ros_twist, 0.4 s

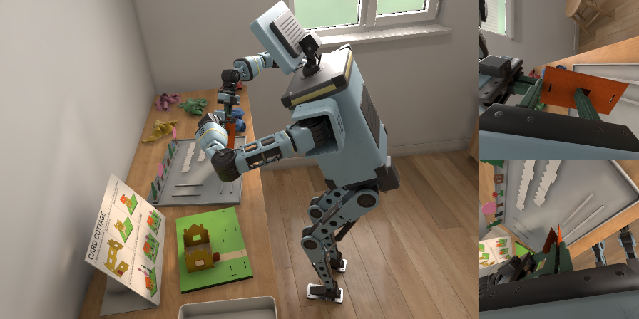R 523 -63 188, 3 49 -87, -39 -79 -46, 5. L 507 -31 184, -7 -87 -50, 2 50 -87, 60. Base. Camera -99 1396 1036, 30 -77 -57, -95 -30 -10

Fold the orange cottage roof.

right_twist: {linear: {x: 0.001, y: 0.004, z: 0.002}, angular: {x: 0.01, y: -0.04, z: 0.06}}
right_gripper: {position: 0.007}
left_twist: {linear: {x: 0.000, y: 0.000, z: 0.000}, angular: {x: 0.00, y: 0.00, z: 0.00}}
left_gripper: {position: 0.050}
cmd_vel: {linear: {x: 0.000, y: 0.000}, angular: {z: 0.000}}
